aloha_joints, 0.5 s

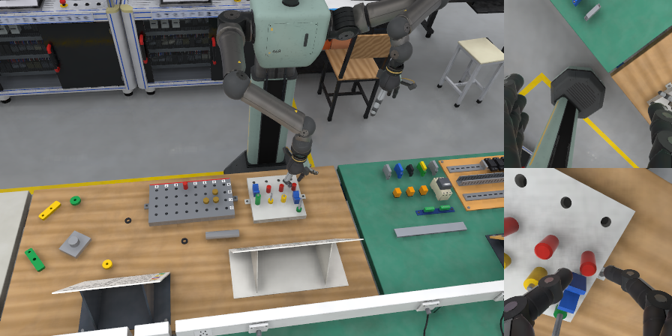R joints 90 7 -111 76 -69 5 40, 553 -17 77, 0 1 -100, -50 87 1, 33, tips 0 -26 144, 23 103 129, 0 25 146, -23 100 131. L joints 153 58 -134 127 -83 30 -76, 404 330 354, 0 0 -100, 72 -69 0, 126, tips 0 76 145, 23 -74 147, 0 -74 147, -23 -74 147. Torso joints 786. Base. Camera 1535 -375 1379, -63 11 -77, 13 99 4
[2.663, 1.020, -2.344, 2.215, -1.451, 0.524, -1.318, 1.00, 0.000, 0.076, 0.145, 0.023, -0.074, 0.147, 0.000, -0.074, 0.147, -0.023, -0.074, 0.147, 1.564, 0.128, -1.943, 1.334, -1.199, 0.081, 0.700, 0.26, 0.000, -0.026, 0.144, 0.023, 0.103, 0.129, 0.000, 0.025, 0.146, -0.023, 0.100, 0.131, 0.786, 0.000, 0.000, 0.000]

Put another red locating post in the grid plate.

[2.663, 1.020, -2.344, 2.215, -1.451, 0.524, -1.318, 1.00, 0.000, 0.076, 0.145, 0.023, -0.074, 0.147, 0.000, -0.074, 0.147, -0.023, -0.074, 0.147, 1.520, 0.115, -1.965, 1.296, -1.165, 0.052, 0.682, 0.16, 0.000, -0.020, 0.144, 0.023, 0.102, 0.129, 0.000, 0.017, 0.146, -0.023, 0.103, 0.130, 0.786, 0.000, 0.000, 0.000]
